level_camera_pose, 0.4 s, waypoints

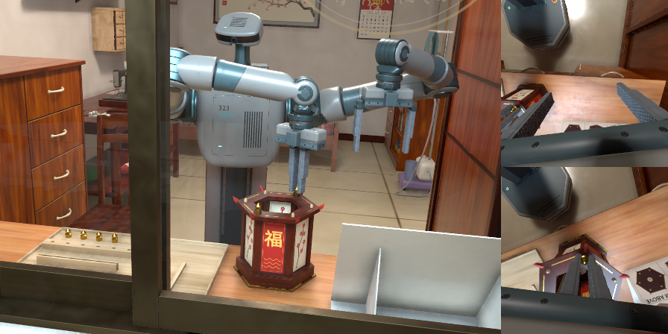R 144 435 1304, 0 100 0, 78 0 -62, 14. L 375 333 1377, 0 100 0, 100 0 5, 128. Base. Camera 655, 1 28 96, 100 -4 0
R536609576500600500578500438014 L594583594500600500600500505128 B500500500

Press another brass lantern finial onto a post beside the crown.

R536609576500600500578500438032
